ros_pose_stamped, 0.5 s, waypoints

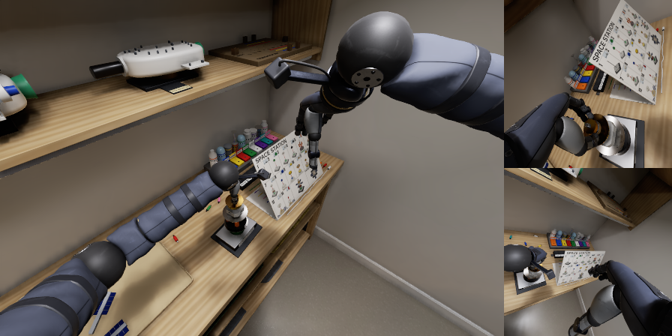R 492 -129 527, 0 0 -100, 100 0 0, 96, tips 15 -12 123, 21 106 124, 4 106 125, -13 107 122, -28 104 102. L 621 43 232, 0 -1 -100, -100 -7 0, 28, tips 16 -25 124, 24 -67 125, 6 -69 125, -9 -40 58, -22 -40 53. Base. Head -2 41. Camera 134 -3 776, 76 -3 -65, -3 -100 0
right_pose: {position: {x: 0.4918, y: -0.1290, z: 0.5275}, orientation: {x: 0.707, y: 0.707, z: 0.000, w: 0.000}}
right_gripper: {position: 0.0960}
right_thumb: {thumb_x: 0.0149, thumb_y: -0.0120, thumb_z: 0.1231}
right_index: {index_x: 0.0211, index_y: 0.1057, index_z: 0.1242}
right_middle: {middle_x: 0.0039, middle_y: 0.1063, middle_z: 0.1253}
right_ring: {ring_x: -0.0125, ring_y: 0.1067, ring_z: 0.1216}
right_little: {little_x: -0.0281, little_y: 0.1044, little_z: 0.1022}
left_pose: {position: {x: 0.6211, y: 0.0428, z: 0.2320}, orientation: {x: 0.732, y: -0.681, z: 0.006, w: 0.004}}
left_gripper: {position: 0.0285}
left_thumb: {thumb_x: 0.0160, thumb_y: -0.0248, thumb_z: 0.1241}
left_index: {index_x: 0.0235, index_y: -0.0671, index_z: 0.1246}
left_middle: {middle_x: 0.0063, middle_y: -0.0693, middle_z: 0.1246}
left_ring: {ring_x: -0.0091, ring_y: -0.0395, ring_z: 0.0582}
left_little: {little_x: -0.0218, little_y: -0.0398, little_z: 0.0529}
base: {forward: 0.0000, left: 0.0000, turn_left: 0.000}
head: {pan: -0.034, tilt: 0.710}

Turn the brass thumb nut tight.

right_pose: {position: {x: 0.4922, y: -0.1288, z: 0.5273}, orientation: {x: 0.707, y: 0.707, z: 0.000, w: 0.000}}
left_pose: {position: {x: 0.6212, y: 0.0427, z: 0.2315}, orientation: {x: 0.864, y: -0.504, z: 0.001, w: 0.000}}
left_gripper: {position: 0.0230}
left_thumb: {thumb_x: 0.0149, thumb_y: -0.0287, thumb_z: 0.1247}
left_index: {index_x: 0.0234, index_y: -0.0663, index_z: 0.1247}
left_middle: {middle_x: 0.0063, middle_y: -0.0668, middle_z: 0.1250}
left_ring: {ring_x: -0.0101, ring_y: -0.0405, ring_z: 0.0657}
left_little: {little_x: -0.0208, little_y: -0.0388, little_z: 0.0599}
base: {forward: 0.0000, left: 0.0000, turn_left: -0.001}
